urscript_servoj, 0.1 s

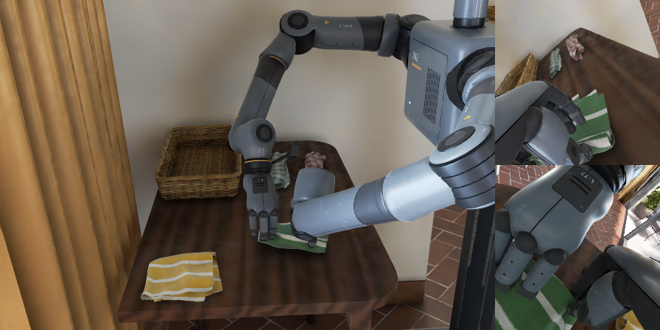R joints 94 32 -117 83 -38 27 121, 486 83 52, 0 -10 -99, -1 99 -10, 0, tips 16 36 123, 24 52 125, 6 54 125, -13 48 121. L joints 53 75 -87 112 -58 29 105, 391 87 41, 2 -11 -99, -1 99 -11, 26, tips 17 -25 123, 25 -68 124, 6 -66 124, -14 -68 121. Torso joints 616. Base. Camera 538 1063 648, -1 -92 -40, -100 3 -4
servoj([1.6417, 0.5660, -2.0337, 1.4462, -0.6672, 0.4680, 2.1204]) # right
rq_move(255) # right
set_thumb([0.016, 0.036, 0.123]) # right
set_index([0.024, 0.052, 0.125]) # right
set_middle([0.006, 0.054, 0.125]) # right
set_ring([-0.013, 0.048, 0.121]) # right
servoj([0.9337, 1.3052, -1.5228, 1.9609, -1.0155, 0.5109, 1.8373]) # left
rq_move(186) # left
set_thumb([0.017, -0.025, 0.123]) # left
set_index([0.025, -0.068, 0.124]) # left
set_middle([0.006, -0.066, 0.124]) # left
set_ring([-0.014, -0.068, 0.121]) # left
set_torso([0.616])
set_base([0.000, 0.000, 0.0000])

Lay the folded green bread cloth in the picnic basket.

set_thumb([0.021, 0.066, 0.110]) # right
set_index([0.022, 0.032, 0.116]) # right
set_middle([0.006, 0.043, 0.120]) # right
set_ring([-0.012, 0.049, 0.121]) # right
servoj([0.9296, 1.3017, -1.5233, 1.9567, -1.0160, 0.5079, 1.8327]) # left
rq_move(177) # left
set_thumb([0.017, -0.023, 0.124]) # left
set_index([0.025, -0.069, 0.124]) # left
set_middle([0.006, -0.070, 0.125]) # left
set_ring([-0.015, -0.070, 0.120]) # left
